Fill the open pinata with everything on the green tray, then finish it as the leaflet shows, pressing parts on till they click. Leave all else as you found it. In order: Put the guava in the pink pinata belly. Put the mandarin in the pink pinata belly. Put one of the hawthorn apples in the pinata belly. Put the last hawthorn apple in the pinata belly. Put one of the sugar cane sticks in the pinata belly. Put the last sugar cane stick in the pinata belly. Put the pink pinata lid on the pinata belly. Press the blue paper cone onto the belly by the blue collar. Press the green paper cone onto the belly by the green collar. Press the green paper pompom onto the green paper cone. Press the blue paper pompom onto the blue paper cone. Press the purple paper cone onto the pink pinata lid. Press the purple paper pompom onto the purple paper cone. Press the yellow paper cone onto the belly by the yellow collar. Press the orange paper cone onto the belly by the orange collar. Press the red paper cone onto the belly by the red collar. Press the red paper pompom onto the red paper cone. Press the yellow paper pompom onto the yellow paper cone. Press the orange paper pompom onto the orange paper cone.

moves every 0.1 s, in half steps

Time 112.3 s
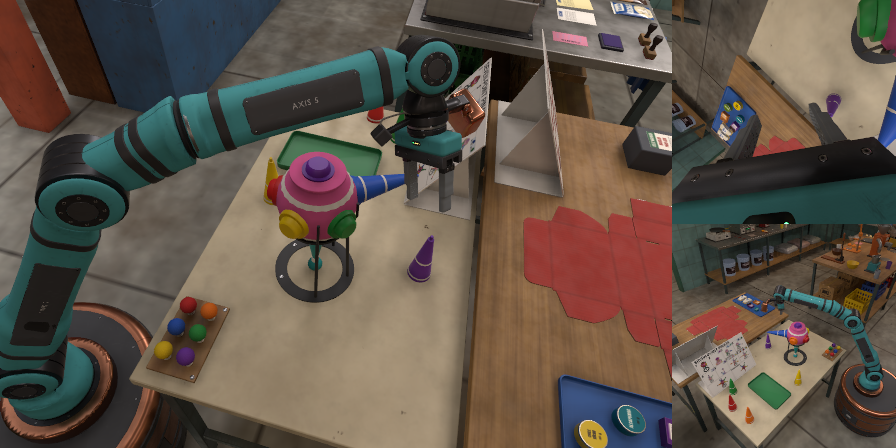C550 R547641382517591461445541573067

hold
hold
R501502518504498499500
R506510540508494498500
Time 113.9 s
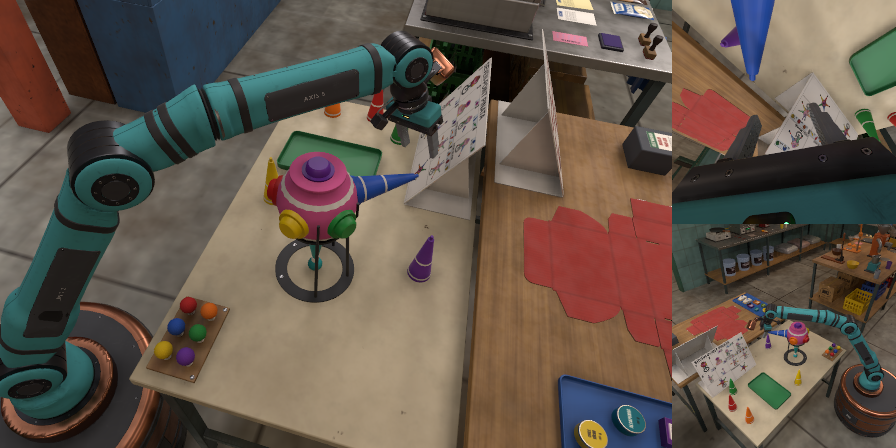C550 R555662444533594506430520569067

R506564645531484492500
R506566645531484492500
R506566643530484490500
R504566644529484491500
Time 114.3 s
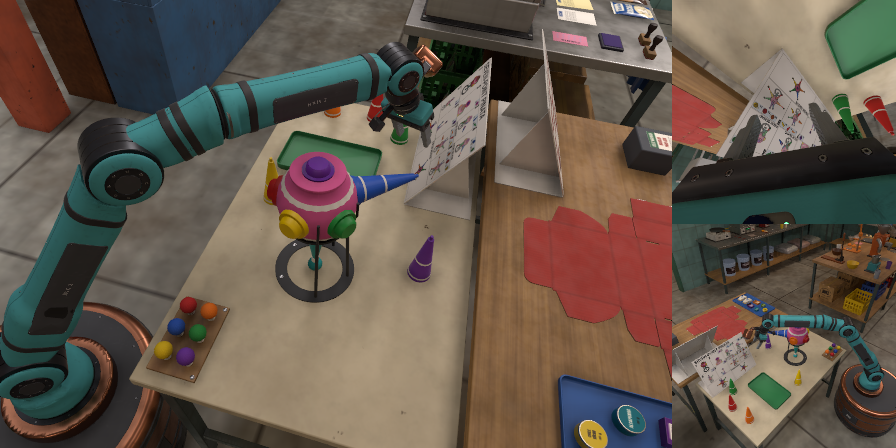C550 R556673467535591523425513565067

R502566644529484491500
R502568642529484492500
R500568643529484492500
R499566641529484492500
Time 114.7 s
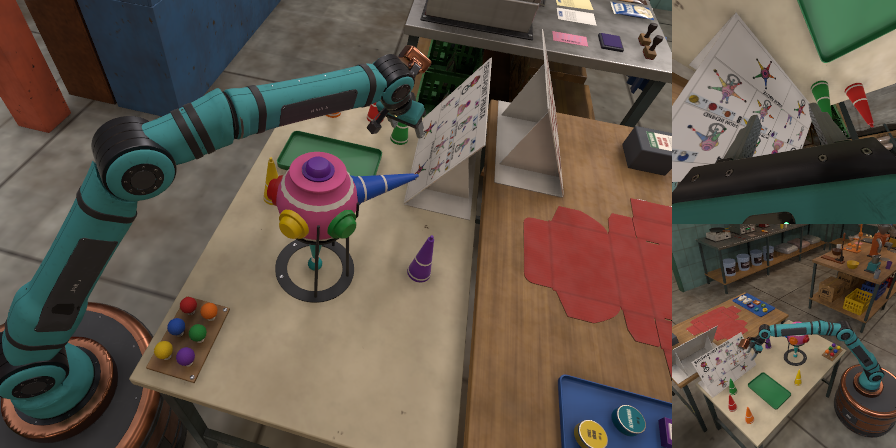C550 R557683489536585539420507560067

R497566641529484491500
R497564641529486491500
R498562635527488491500
R496556627525488492500
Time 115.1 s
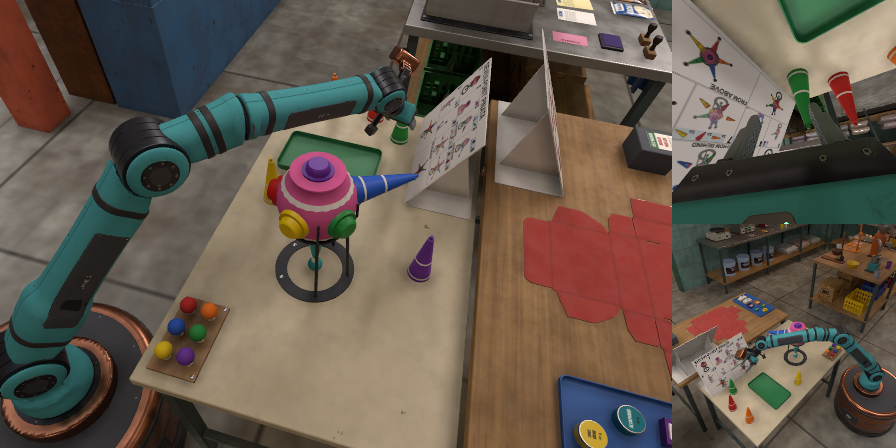C550 R556692508536578551416503555067

R497546602521490493500
R496534580517492494500
R498520548512496497500
hold
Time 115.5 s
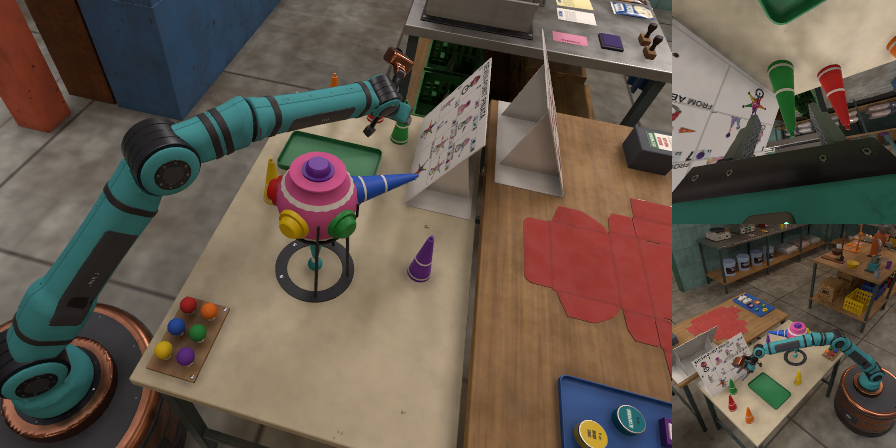C550 R556700523536571560414500551067

hold
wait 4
R499496496
hold
R498494494
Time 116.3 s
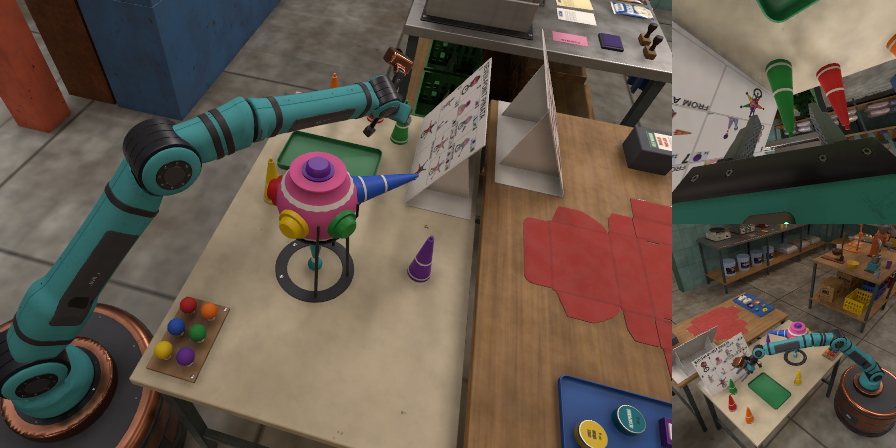C550 R556700524536571561414500551067

hold
hold
hold
hold
R504508507
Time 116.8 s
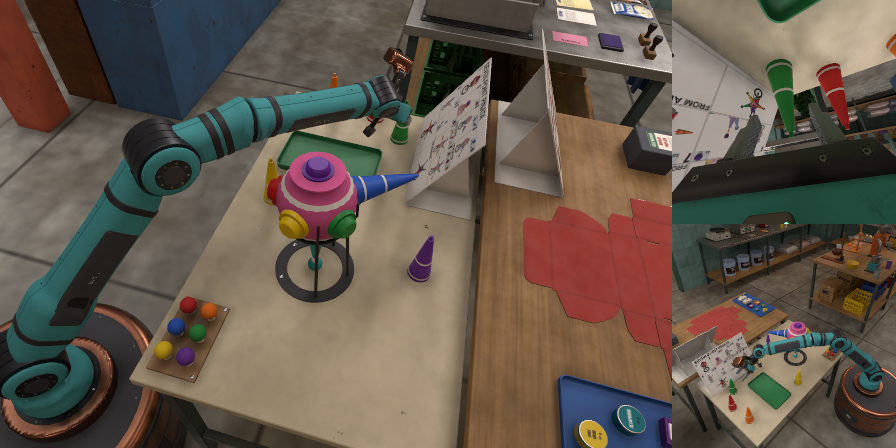C550 R556700523536571561414500551067

R508520516
R519542532
R526558545
R533568557
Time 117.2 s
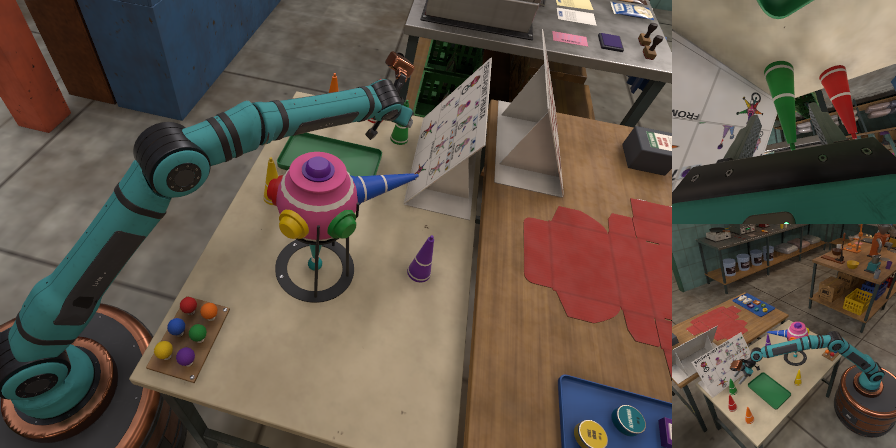C550 R559706528536571561414500551067

R536572561
R533564557
R528552546
R521536532
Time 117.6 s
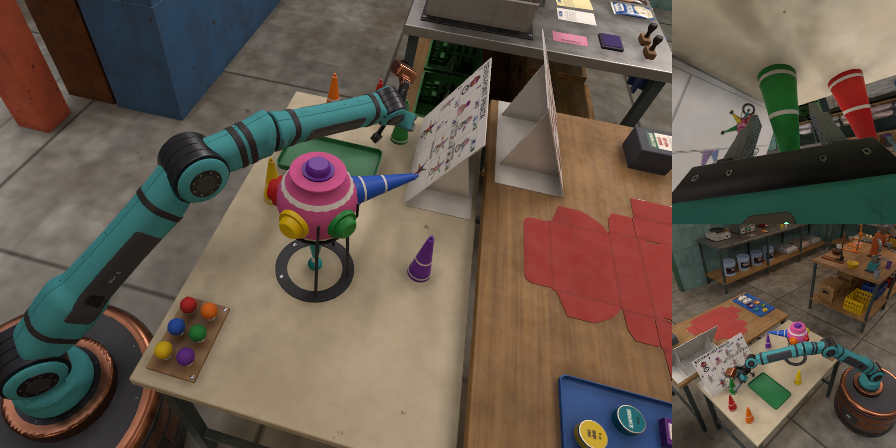C550 R564717537536571561414500551067

R514524521
R507512513
hold
hold
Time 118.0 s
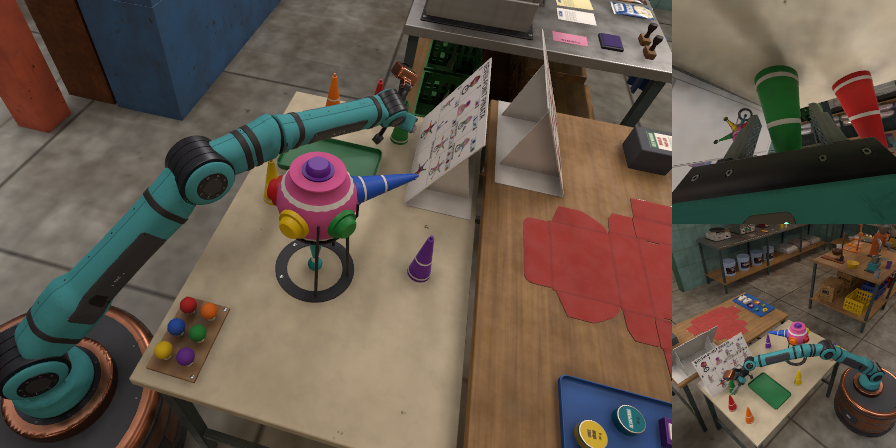C550 R566719540536571561414500551067

R499496498500498500460
R499496498500498500460
R499496498500500500460
R499496498500500500460
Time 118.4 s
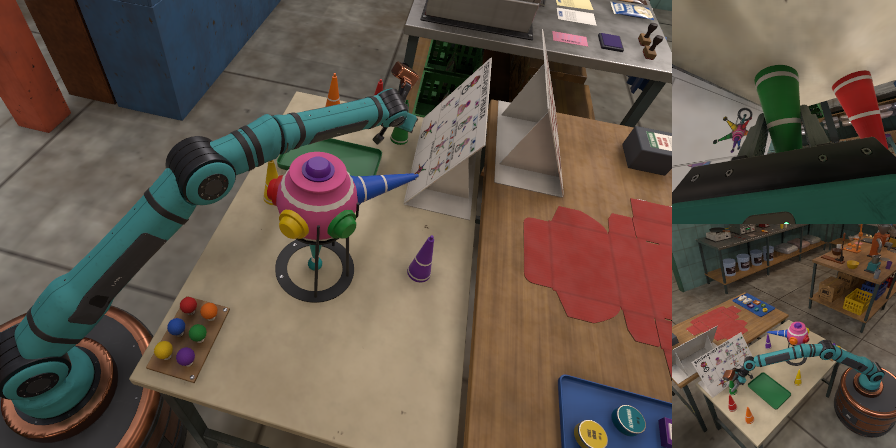C550 R566719540536571561414500551043

R497496497499500498490
R497496497500500500490
R497496497500500500490
hold
R499496498
hold
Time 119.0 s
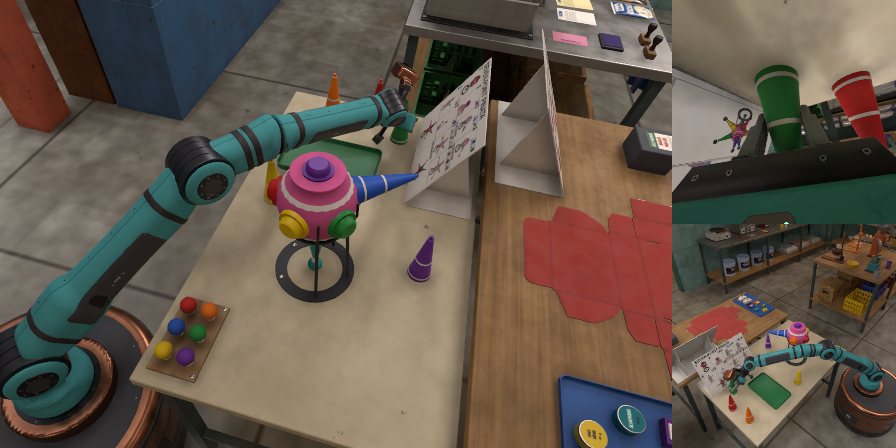C550 R566719540536571561414500551043

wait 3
R499480498
R499464496
R498438492
R496420486502502499500
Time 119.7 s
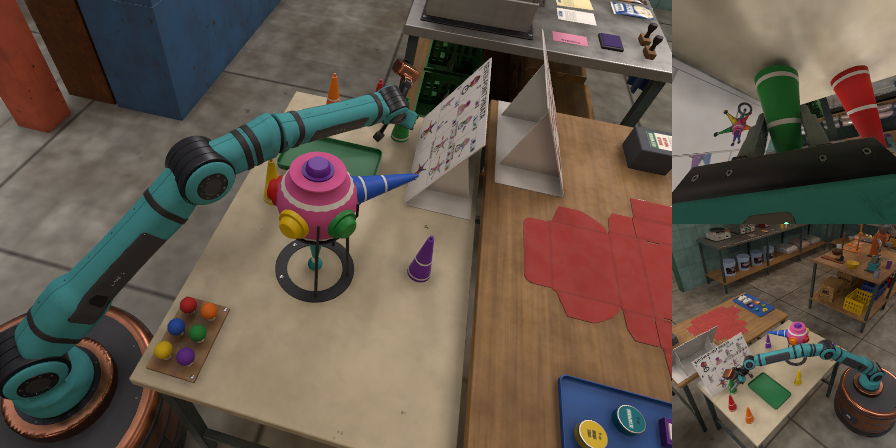C550 R566716540536571561414500551043

R497420482
R497432480502502501500
R498456484
hold
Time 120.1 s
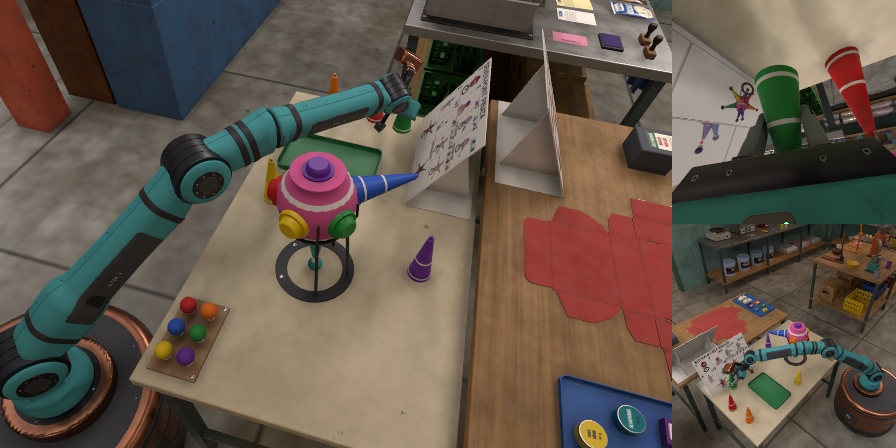C550 R565705537536571561414499552043

hold
R497492497
hold
hold
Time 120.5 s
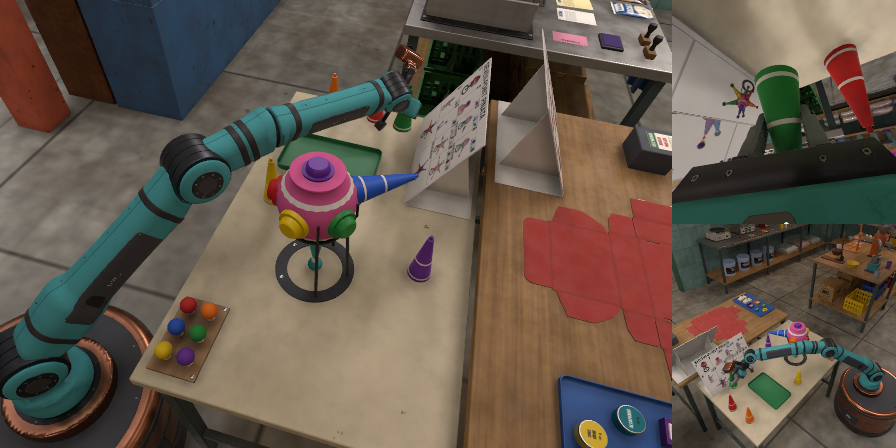C550 R565704537536571561414499552043

hold
hold
R497480488500502500500
R496460476502504501500
R495430458503506503500
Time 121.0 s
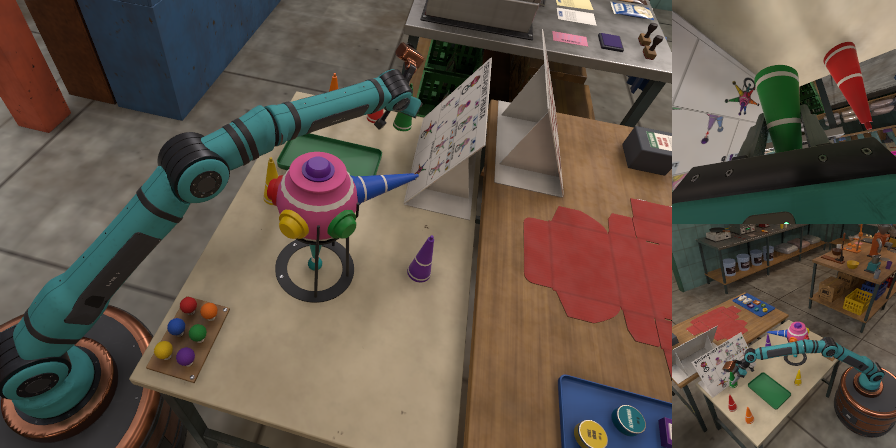C550 R565701535536570561415498553043

R495408439506508507500
R494394421506508509500
R492386407509510510500
R493386394509512512500
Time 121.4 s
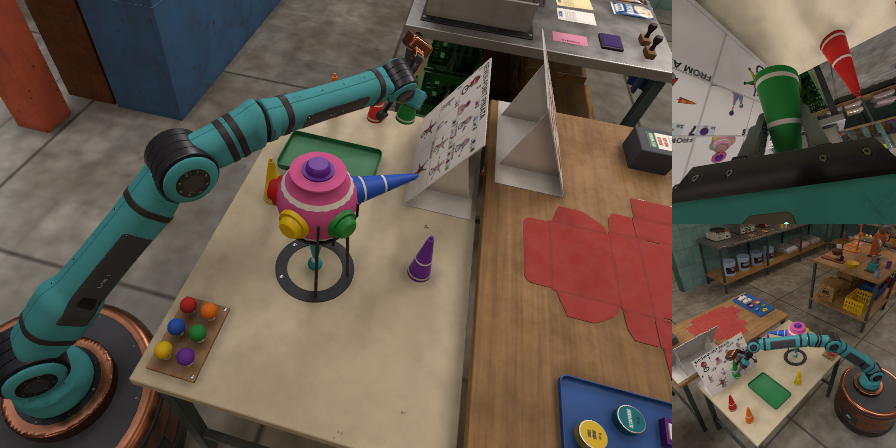C550 R564686524536570562418493556043

R495390386511512512500
R496396379514512513500
R500404374514512515500
R501410370517512516500
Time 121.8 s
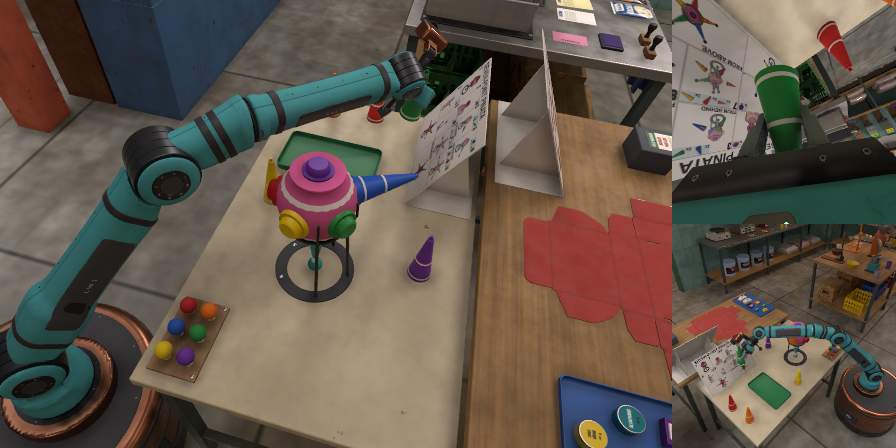C550 R564671505535568564422483561043

R505416367517512516500
R508424362519512516500
R513432358521512517500
R518440355523512519500
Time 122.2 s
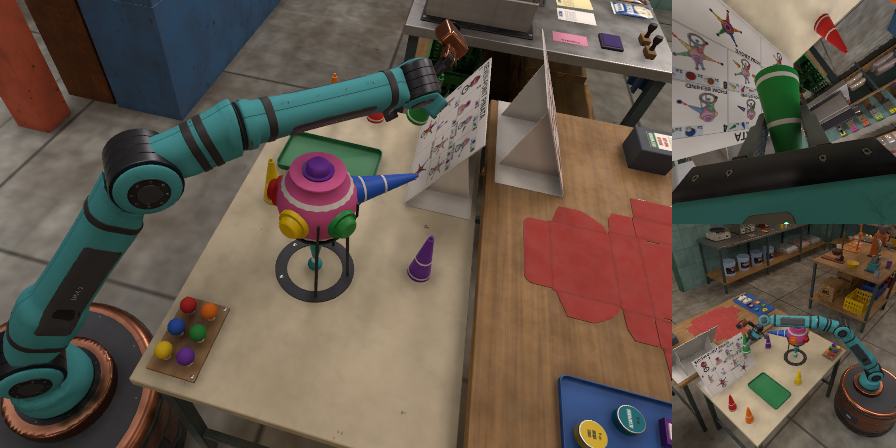C550 R566659485534564569429470563043

R522452354525512518500
R526460353525510518500
R528470352528508520500
R532478351528508520500
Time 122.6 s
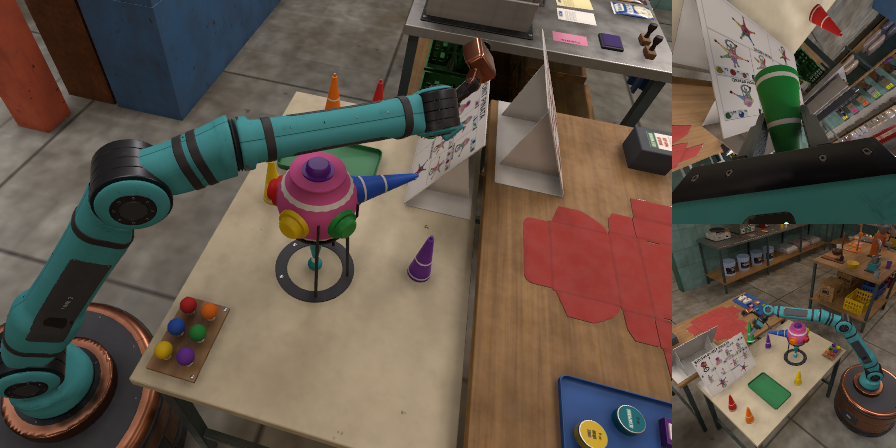C550 R570654462531557576436454561043

R531486349530506521500
R527496350530504521500
R526504351532504521500
R517512351534502520500
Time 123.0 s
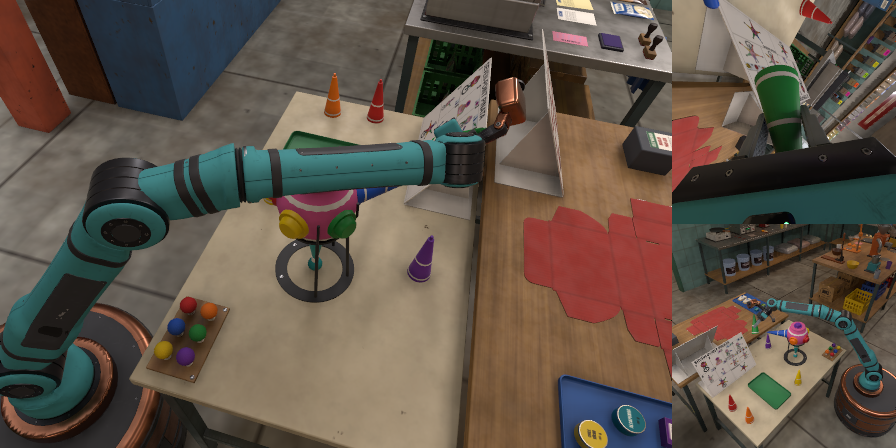C550 R575654439528547584444437554043

R509518351535500522500
R495522353535498524500
R479526355536498526500
R462528361538496525500
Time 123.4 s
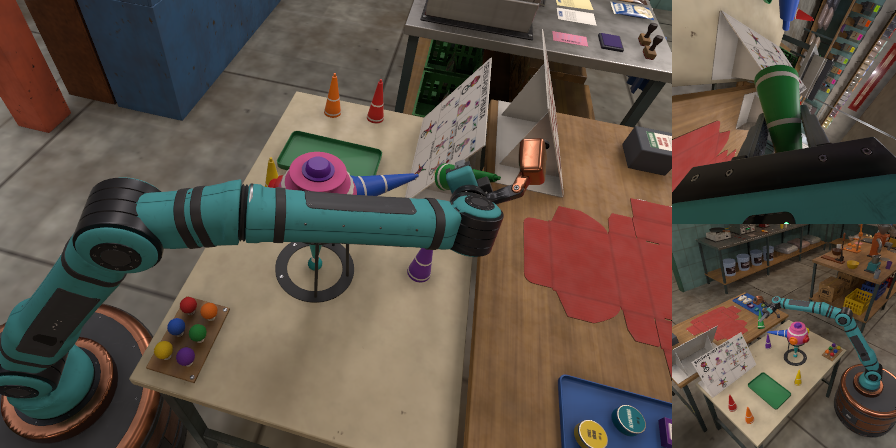C550 R574658416522534591453422540043

R443528366538496525500
R424528375538494525500
R406526384538494527500
R391522396536492528500
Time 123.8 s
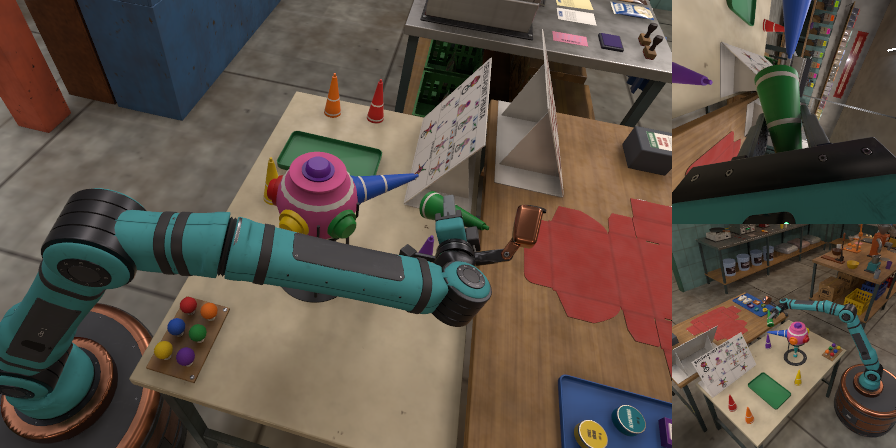C550 R563662397517517597464409522043

R379518407536492526500
R369516418533492524500
R362514428533492524500
R362510437531492523500
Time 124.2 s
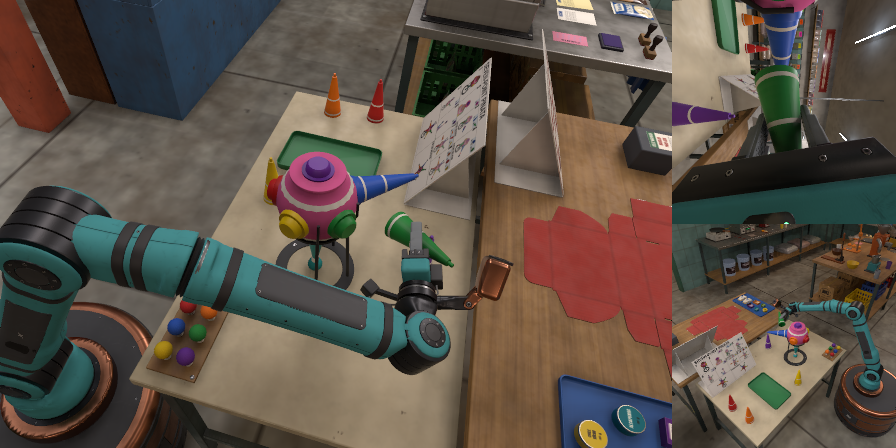C550 R544665383512500599477403503043

R369508447528494520500
R389506461523494517500
R412504473518496512500
R443502486
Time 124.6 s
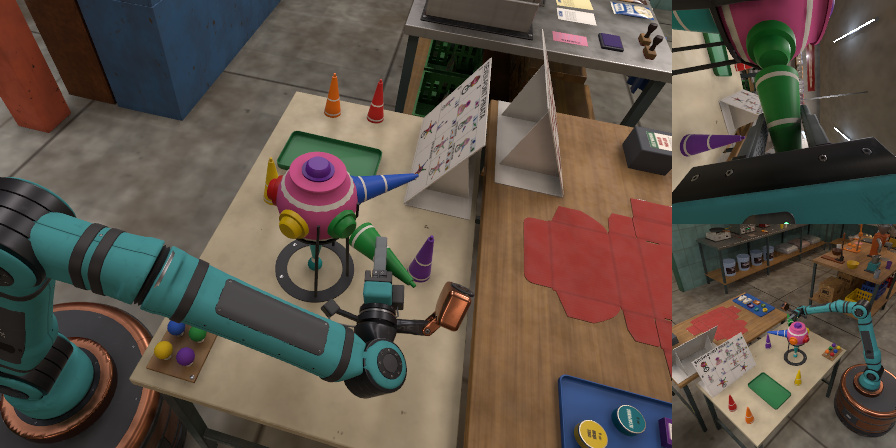C550 R528666377511489599485402490043

hold
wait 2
R496498501
hold
hold
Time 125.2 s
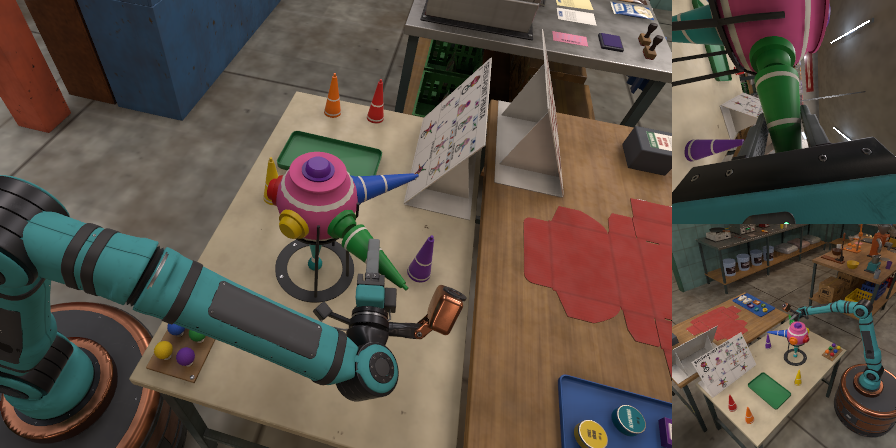C550 R525667376510488599486402489043

hold
R497498503
R495498505
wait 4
R496496507
